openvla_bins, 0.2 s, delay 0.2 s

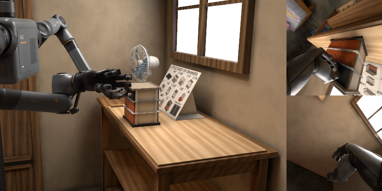R -76 -34 931, 52 6 -85, 83 -25 49, 50, tips 17 14 124, 27 80 125, 6 80 125, -13 40 67. L -111 -21 1706, 95 -6 31, -25 -75 61, 11, tips 17 -31 124, 25 -58 124, 6 -58 124, -13 -42 57. Base. Camera 1262, 1 -98 -21

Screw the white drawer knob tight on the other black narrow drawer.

128 128 128 128 128 128 133 128 128 128 128 128 128 128 128 128 128 128 128 128 128 128 176 125 143 0 128 128 128 128 128 128 128 128 128 128 128 128 128 128 128
